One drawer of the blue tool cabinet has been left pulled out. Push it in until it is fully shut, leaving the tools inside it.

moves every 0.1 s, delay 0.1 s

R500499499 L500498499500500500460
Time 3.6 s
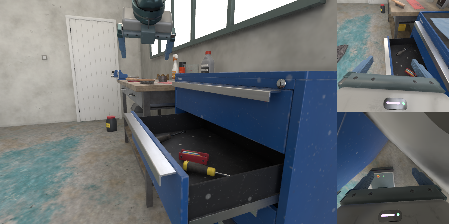C512 R673505338500600500591500459110e639483261 L485484382484561578598504518110e421441287

L497505500502502500460
L493515502505505501460
L487528503507510501500
L481538504509514502500
L477545504509518503460
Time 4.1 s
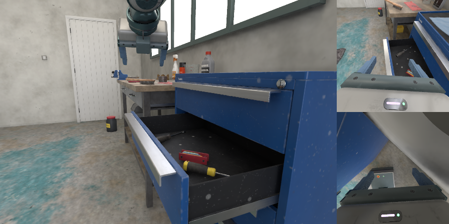C512 R673505338500600500591500459110e638483261 L483489384488556582599504512082e420440285

L475549504508521504460
L475551503506523504460
L475553502503524504468
L475554501500524504500
L475555500497524504500
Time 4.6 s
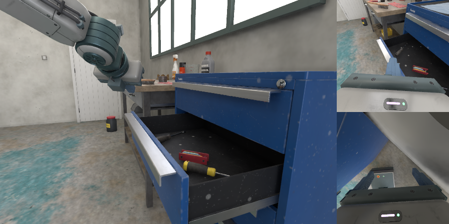C512 R673505338500600500591500459110e638483261 L473510386511548587598509483000e418438277

L477553500495522504500
L480548500493519503500
L483544500491516503500
L485544501489514502500
L487549502486513501500
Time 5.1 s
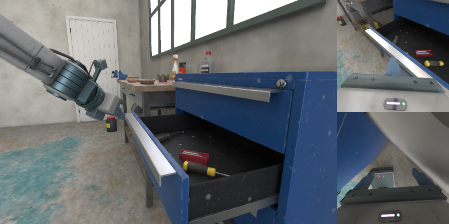C512 R673505338500600500591500459110e638483261 L464531387532556577589510455000e422446275

L492549504485512500500
L498543505486509499500
L503529504490506499500
L504515502
R501499498
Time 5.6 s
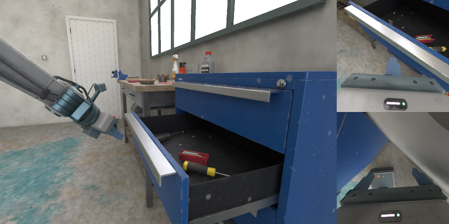C512 R673505338500600500591500459110e638483261 L462548389542567561582501443000e432459280

hold
hold
hold
hold
hold
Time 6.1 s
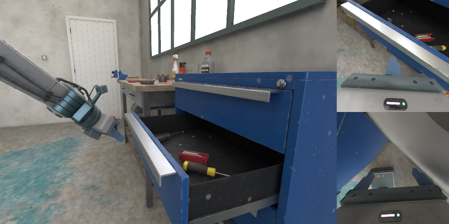C512 R673505338500600500591500459110e639483261 L462549389542568560582500442000e434461281

L500497499
L501496498
hold
hold
hold
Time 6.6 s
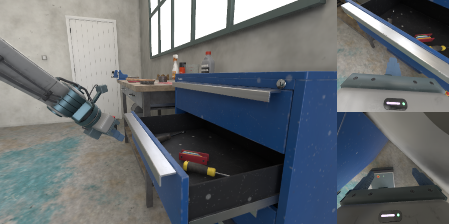C512 R673505338500600500591500459110e639483261 L463548389542568560582500442000e433460281

L501498499
L506498501
L511497503
L517497505
L521497507
L526497508
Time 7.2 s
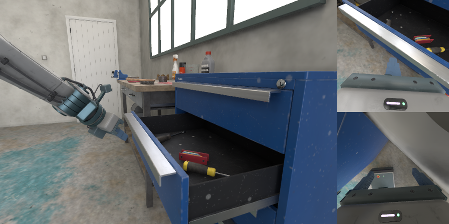C512 R673505338500600500591500459110e639483261 L466548390542568560582500442000e434461281

L531497510
L538498512
L546498515
L552498517
L556497519
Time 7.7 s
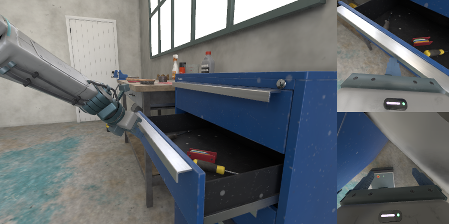C512 R673505338500600500591500459110e638483261 L480548396542568560582500442000e441468283

L559497519
L559497519
L559497519
L559497519
L556497518
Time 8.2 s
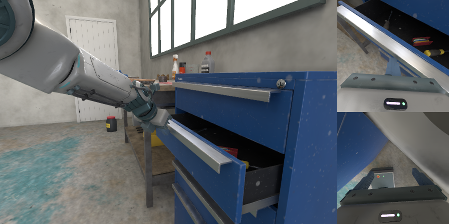C512 R673505338500600500591500459110e639483261 L502548404542568560582501442000e457479288

L552497517
L545497514
L539497512
L531498509
L524498507
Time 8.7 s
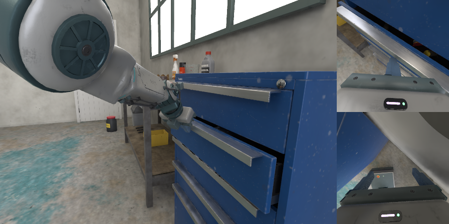C512 R673505338500600500591500459110e638483261 L521548411542568560582500442000e474485293

L518498505
L514498503
L509498502
hold
hold
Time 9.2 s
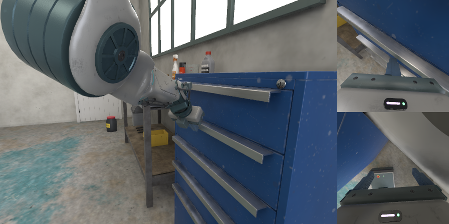C512 R673505338500600500591500459110e638483261 L528548413542568560582500442000e480487296

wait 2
L490497495500500500540
L480496490500500500540
L467491483500500500540
L460486477500500500540
L457481473500500500540
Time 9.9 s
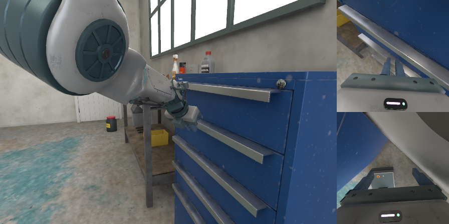C512 R673505338500600500591500459110e638483261 L523547411542568560582500442023e475486294

L459479471500500500540
L466479474500501500540
L474482479500501500528
L485487486
L493493493500500500500
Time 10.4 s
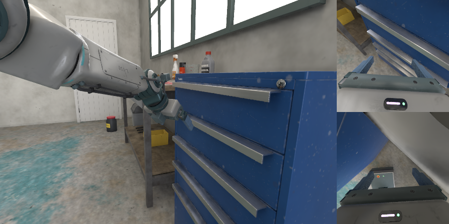C512 R673505338500600500591500459110e638483261 L508540401542568560581500442109e456479285

L498496497
hold
hold
hold
hold
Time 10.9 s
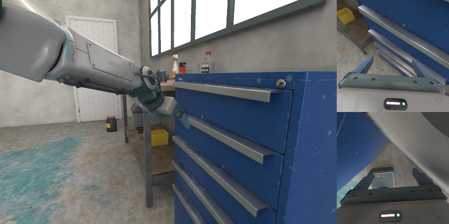C512 R673505338500600500591500459110e638483261 L506538399542568560581500442109e453477284

hold
hold
hold
hold
hold
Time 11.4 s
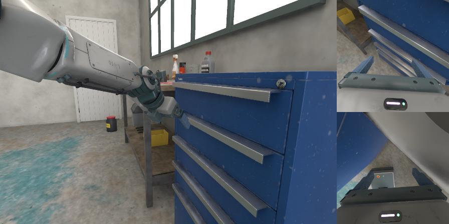C512 R673505338500600500591500459110e638483261 L506538399542568560581500442109e453477284

done
